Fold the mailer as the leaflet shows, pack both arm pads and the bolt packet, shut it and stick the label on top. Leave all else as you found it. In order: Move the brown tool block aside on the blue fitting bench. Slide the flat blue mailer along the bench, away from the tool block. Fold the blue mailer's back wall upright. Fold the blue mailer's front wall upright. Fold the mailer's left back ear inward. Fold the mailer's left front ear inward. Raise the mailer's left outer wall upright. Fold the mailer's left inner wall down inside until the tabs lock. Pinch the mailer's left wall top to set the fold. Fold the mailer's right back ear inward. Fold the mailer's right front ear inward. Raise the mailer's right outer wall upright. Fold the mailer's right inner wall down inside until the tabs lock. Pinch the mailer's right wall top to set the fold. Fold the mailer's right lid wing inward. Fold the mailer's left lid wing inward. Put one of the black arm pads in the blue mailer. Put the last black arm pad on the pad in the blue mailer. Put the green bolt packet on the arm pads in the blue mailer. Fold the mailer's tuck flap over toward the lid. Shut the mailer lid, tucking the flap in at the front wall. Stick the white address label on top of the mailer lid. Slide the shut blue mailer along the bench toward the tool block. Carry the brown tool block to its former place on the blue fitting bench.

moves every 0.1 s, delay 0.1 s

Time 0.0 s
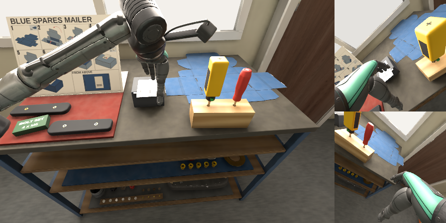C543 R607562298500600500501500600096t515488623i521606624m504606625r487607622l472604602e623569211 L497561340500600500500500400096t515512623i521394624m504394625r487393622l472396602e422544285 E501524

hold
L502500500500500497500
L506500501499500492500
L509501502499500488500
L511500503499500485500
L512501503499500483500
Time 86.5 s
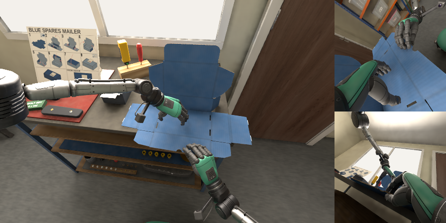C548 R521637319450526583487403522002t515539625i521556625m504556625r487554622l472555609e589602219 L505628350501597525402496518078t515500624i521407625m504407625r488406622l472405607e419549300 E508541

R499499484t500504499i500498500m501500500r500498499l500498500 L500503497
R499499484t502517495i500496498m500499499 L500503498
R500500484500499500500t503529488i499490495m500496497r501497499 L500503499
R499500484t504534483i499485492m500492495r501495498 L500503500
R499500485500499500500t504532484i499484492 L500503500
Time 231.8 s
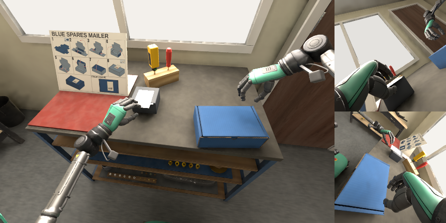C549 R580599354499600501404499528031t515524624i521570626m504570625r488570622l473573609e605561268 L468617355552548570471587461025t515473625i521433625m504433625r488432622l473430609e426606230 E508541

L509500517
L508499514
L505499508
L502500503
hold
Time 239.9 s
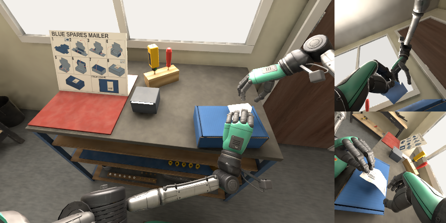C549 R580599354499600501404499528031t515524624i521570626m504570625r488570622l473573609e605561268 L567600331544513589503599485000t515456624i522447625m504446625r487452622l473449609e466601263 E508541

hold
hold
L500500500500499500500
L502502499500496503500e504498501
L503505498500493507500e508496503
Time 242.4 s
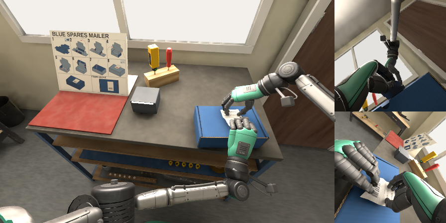C549 R568614349499600502404499528028t512527623i521570625m504570625r488570622l473573609e606570263 L568610331526529592487596474000t515457624i521447625m504447625r487452621l473449609e471598265 E508541

Rt508491502 L501497500t500501500i500498500m500497500r500497500l500497500e498497507
Rt509491502i499500500 L501497499t500501500i500497500m500497501r500497500l500497500e498498506
Rt509490502 L500497498t500506499i500494500m500494500r500493500l500494500e498498505
Rt509490502 L499498496t500508499i500494500m500493500r500491500l500490500e497498505
Rt509489502 L499498495t500508498i500495500m500495500r500493499l499491500e497499504
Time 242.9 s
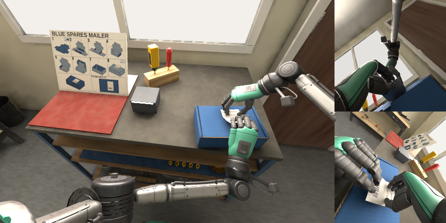C549 R568614349499600502404499528028t513526624i521570625m504569625r488570622l473573609e606570263 L568608331526529592487596474006t515464625i522443625m504443625r487447622l473445609e471597268 E508541

L499499494t500505499r500493500l500494500e497500502
Rt508489502 L499500493l500497500
Rm500503501 L499500492t500497499
Rt505489502 L499500491t500495499
R502512497i500502500 L498499490t501494499
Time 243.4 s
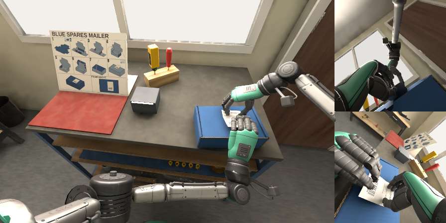C549 R568614349500600501404499528030t519524625i521569625m504569625r488570622l473573609e605570263 L567608328526529592487596474022t515475624i522438625m504438625r487437622l473435609e469597269 E508541

Rt500492501 L498500490t501494499
Rm499503501 L499500493t500493499
Rt497493501i501500500 Lt500491499
Rt492494500 Lt499491498
Rt491495500i500499500 Lt499491498
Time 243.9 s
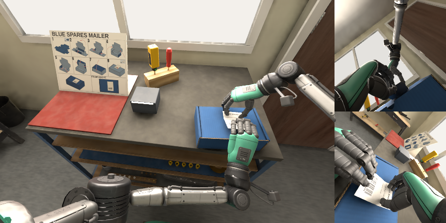C549 R568614348500600501404500528034t524521625i521571625m504569625r488570622l473573609e606570263 L566608325526529592487596474021t516474625i522438625m504438625r487437622l473435609e468598268 E508541

Lt499497499
R503512499499500501500t493504499m501500500 Lt500506501i499496500m500496500r500496500l500496500
Rt496512498i500496500m501498500 L500501499t500513501i499490500m500490500r500491500l500491500
Rt497518496i500493498m501496499 L499501495t500517501i500485500m500486500r500487500l500488500
Rt499520495i500491498m500495499 L497501492t500518500i500483500m500485500r500483500l500485500
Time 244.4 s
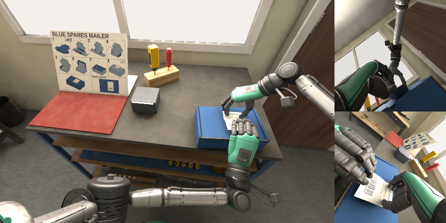C548 R568614348499600501404499529034t518521624i521571625m504570625r488570622l473573609e606570263 L566608324526529592487596474023t515471624i521434625m504434625r487433622l473431609e467598268 E508541

Rt500511498i500493499m500497500 L495500493t500518500i500483500m500483500r500487500l500485500
Rt499489503i500502502m500504502 L484494497498505500500t500515500i500487500m500486500r500486500l500488499
L472488502496511499500t500509500i500492500e450500516
Rm500506502 L462485509495515499500l500496499e435494523
R503510499t499491502i500502501 L460486513494518499500e432486523
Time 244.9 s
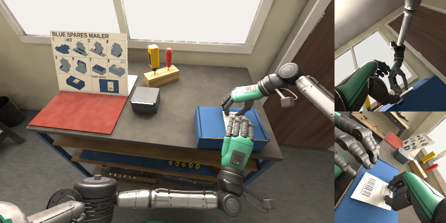C548 R568615349497600502404497529022t516531623i521569625m504568625r488570622l473573609e605570263 L559605321533531589485595472070t515496624i521410625m504411625r487411622l473411609e455600270 E508541

R501501495499501498500t499491501m500504501 L461490517495519500500e434479520
R500492490499502498500t499490501 L463493519496519500500e439472517
R498488484499502499500 L464495519496518501500e444468514
R498489480500502500500t500501500i500499499m500499500 L463495519496518501500e449465511
R498499481m500498500 L463496519497519500500e455463508
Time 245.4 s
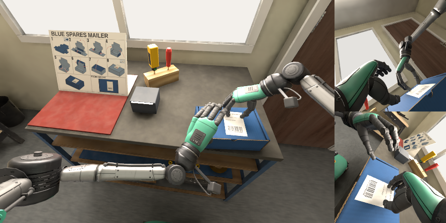C549 R568612344499600500405499531036t515520624i521571626m504572626r488570622l473573609e608569258 L540600327559538571476592470072t515497624i521409625m504410625r487409622l473407608e422588279 E508541

R500508486 L464496521497519500500
R502514492t500502500 L465497522496519501500
R503514496 L465497521495519501500
R502508499 L465496521495518502500
R502505498 L468496520493517503500
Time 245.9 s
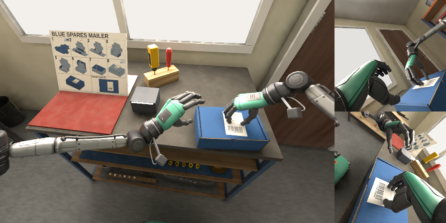C549 R568615338499600501405498532032t515523624i521570625m504570625r488570622l473573609e612571253 L523598337578543545465590475072t515497624i521409625m504410625r487409622l473407608e404569282 E508541

R500496496m500499500 L476496519490514506500
R499488491 L485495516487509510500
R498486485 L493495512486504512500
R498492480 L498495508486500513500
R498503482 L502496506487498514500
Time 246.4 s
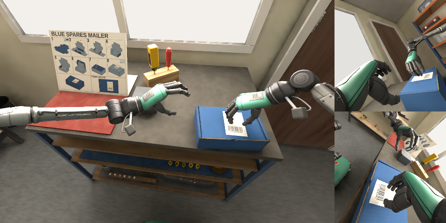C549 R567611334499600501405499532031t515524624i521570625m504570625r488570622l473573609e614569250 L511597345578559520448579468072t515497624i521409625m504410625r487409622l473407608e399551287 E508541

R499511488 L505496505487496514500
R501514494 L507497505487494514500
R503512497 L508498504488493514500
R503507498 L509498503489492513500
R502503499 L510498502489491512500
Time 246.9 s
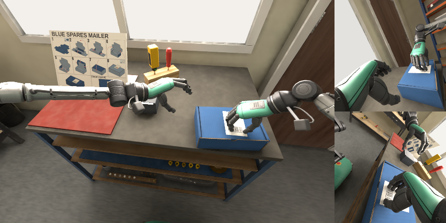C549 R567615329499600501405499532031t515524624i521570625m504570625r488570622l473573609e616570245 L513596347562578510436558449072t515497624i521409625m504410625r487409622l473407608e402540291 E508541

R500493499 L511500501489489511500
R499482497t501498500 L511500501490488511500
R496476489503495500500 L511501500491487511500
R494479479506490500500 L511500499492486510500
R493486473507487500500e513488481 L512501499493485509500
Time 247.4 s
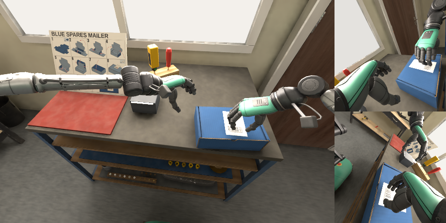C549 R567609327499600502404499529031t515523624i521570625m504570625r488570622l473573609e618568244 L518597348542591503439530427072t515497624i521409625m504410625r487409622l473407608e407541295 E508541

R493491472507486500500t500501500 L512502499493485509500
R494495474507487501500 L512502499493484509500
R495496479506489501500 L512501499493485509500
R497498487 L510501499495487507500
R498499495501498500500 L507501499496490506500
